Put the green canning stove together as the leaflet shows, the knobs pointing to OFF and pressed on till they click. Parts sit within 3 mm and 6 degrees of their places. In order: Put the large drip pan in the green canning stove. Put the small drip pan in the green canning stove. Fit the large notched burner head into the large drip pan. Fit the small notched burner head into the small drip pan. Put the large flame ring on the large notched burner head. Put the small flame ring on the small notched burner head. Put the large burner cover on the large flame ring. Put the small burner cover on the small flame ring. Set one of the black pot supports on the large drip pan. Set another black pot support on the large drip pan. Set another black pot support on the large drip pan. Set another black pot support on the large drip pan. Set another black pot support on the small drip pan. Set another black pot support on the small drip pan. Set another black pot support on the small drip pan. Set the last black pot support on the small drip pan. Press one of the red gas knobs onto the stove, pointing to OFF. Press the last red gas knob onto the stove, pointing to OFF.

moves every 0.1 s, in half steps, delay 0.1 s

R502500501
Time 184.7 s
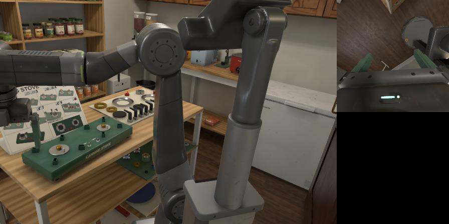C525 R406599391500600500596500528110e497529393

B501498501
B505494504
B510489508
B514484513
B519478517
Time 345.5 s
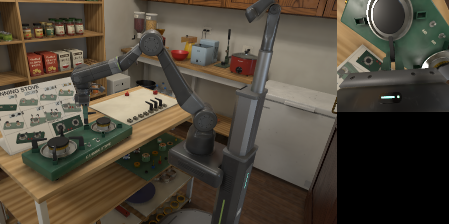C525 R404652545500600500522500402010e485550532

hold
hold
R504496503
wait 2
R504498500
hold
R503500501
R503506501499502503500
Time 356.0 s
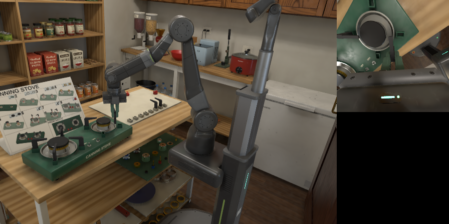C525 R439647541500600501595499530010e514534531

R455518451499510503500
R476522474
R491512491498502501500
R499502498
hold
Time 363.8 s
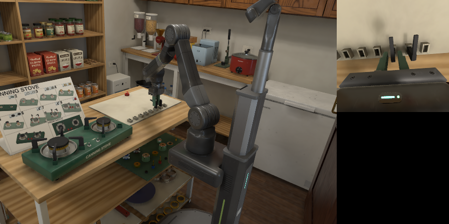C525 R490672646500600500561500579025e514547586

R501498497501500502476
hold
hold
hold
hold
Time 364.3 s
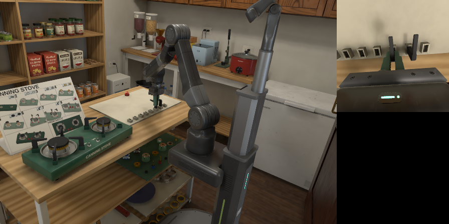C525 R490672646500600500561500579010e514547585

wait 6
R502498499
hold
hold
hold
R501484497
R501466497
R499450498
R495440494500496500500
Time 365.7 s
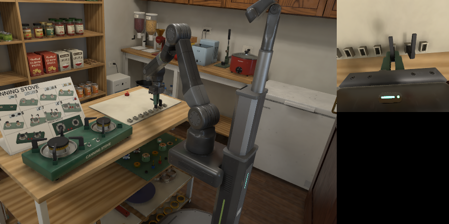C525 R490669646500600500561500579010e516546584

R478442473500478500500
R460450453500458500500
R450464440500448500500
R443476437500444500500
R443484435500442500500
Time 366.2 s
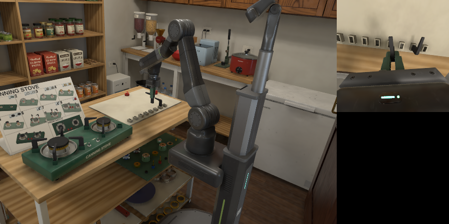C525 R482656637500600501537500593010e518540573

R443488437500442500500
R445488436498442501500
R445488436498442501500
R443488437500442500500
R443490437500442500500
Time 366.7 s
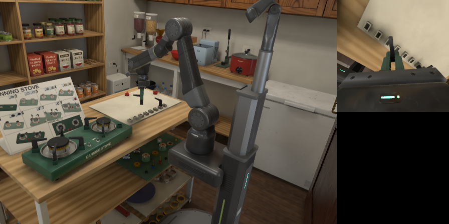C525 R466652620500600500483500599010e514538564

R443490437498442501500
R445488436498442501500
R445488436501442502500
R443488437501442502500
R443488437498442501500
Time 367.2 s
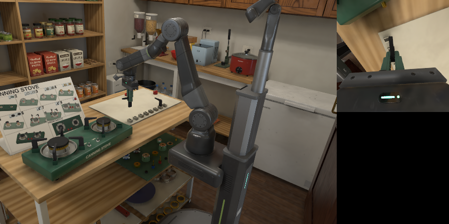C525 R450650603500600500433500574010e510538556

R444490438498442501500
R444490438500444500500
R446490438500444500500
R445490436498442501500
R446494438498442501500
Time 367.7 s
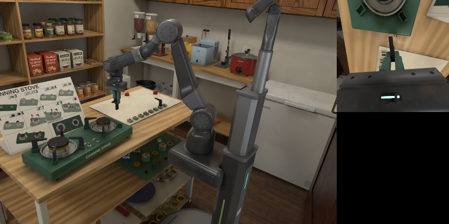C525 R434648586501600500404500528010e503540549

R448502441500444500500
R452510446500450500500
R468516463499466503500
R485520479499482503500
R496512493498492501500
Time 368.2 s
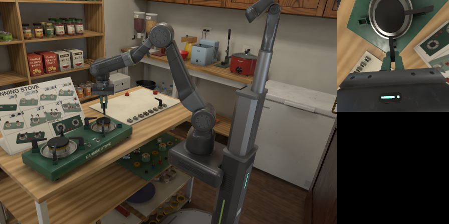C525 R421649571501600500402501482010e495543544

hold
hold
hold
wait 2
R504498500
R505498502
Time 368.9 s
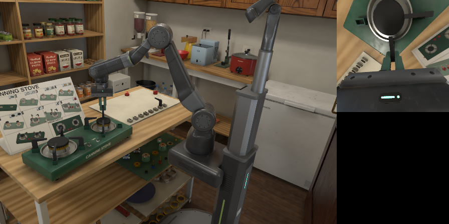C525 R420651570500600499402500478010e494544543

hold
hold
hold
R503502501
R503508501501500502500
R504514500
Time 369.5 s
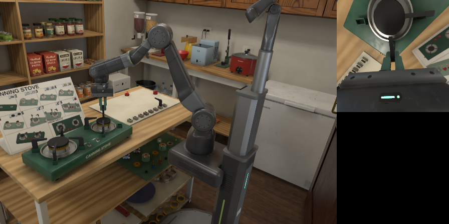C525 R420652571500600499402500478010e494544544

R504516500
R503516501
R503516501
R503518501
R504516500
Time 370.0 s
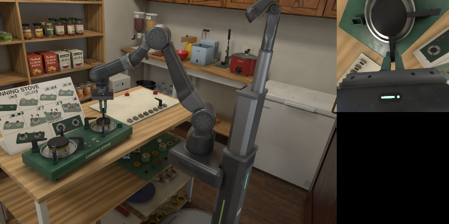C525 R420656571500600499402500478010e492545544

R503508501
hold
hold
R503498501500500500510
hold
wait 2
